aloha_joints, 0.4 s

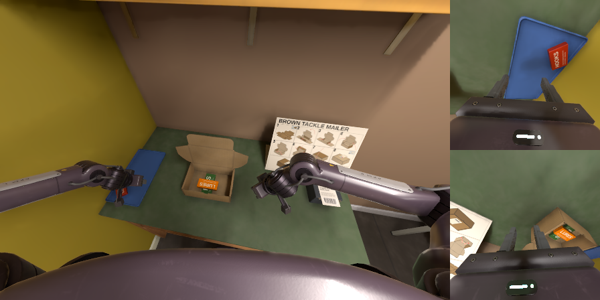R joints 55 55 -82 123 -59 -42 108, 408 -131 152, 36 15 -92, -54 84 -8, 36. L joints 72 80 -112 103 -32 -29 105, 441 447 90, 38 19 -90, -7 98 18, 70. Torso joints 904. Base. Head 2 52. Camera 130 4 758, 61 2 -79, 4 -100 0
[1.263, 1.399, -1.956, 1.804, -0.563, -0.507, 1.835, 0.63, 0.962, 0.959, -1.437, 2.147, -1.036, -0.726, 1.880, 0.33, 0.904, 0.000, 0.000, 0.000, 0.036, 0.906]

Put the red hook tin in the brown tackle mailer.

[1.176, 1.478, -1.956, 1.725, -0.394, -0.449, 1.983, 0.64, 0.962, 0.959, -1.437, 2.146, -1.037, -0.726, 1.880, 0.33, 0.904, 0.000, 0.000, -0.001, 0.037, 0.906]
